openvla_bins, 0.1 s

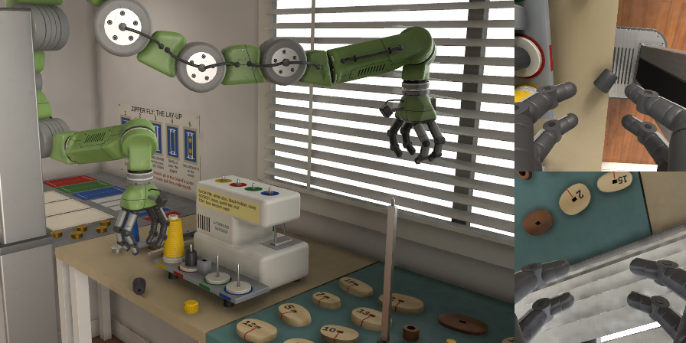R 365 -31 1402, 7 96 29, -40 -24 89, 54, tips 18 -35 135, 18 35 134, -18 34 134, -18 -35 135. L -272 172 1436, -1 98 22, -70 15 -70, 47, tips 18 32 147, 18 -31 147, -18 -31 147, -18 32 146. Base. Camera 606, 1 -98 -22

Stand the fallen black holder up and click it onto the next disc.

128 128 128 128 128 128 108 128 128 128 128 128 128 128 128 128 128 128 128 127 136 127 128 149 132 95 128 128 128 128 128 128 128 128 128 128 128 128 128 128 128
